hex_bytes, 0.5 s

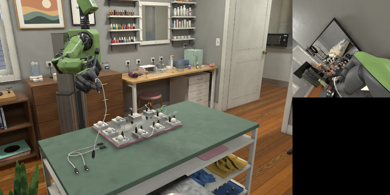R -183 201 803, 67 26 -70, -73 3 -69, 0, tips 14 36 125, 16 58 126, 7 44 65, -10 43 58. Base. Camera 1415, -1 29 96, 100 2 0

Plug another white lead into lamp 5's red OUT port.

800800800800800800FFF800800800800800800800800800800800800800800800
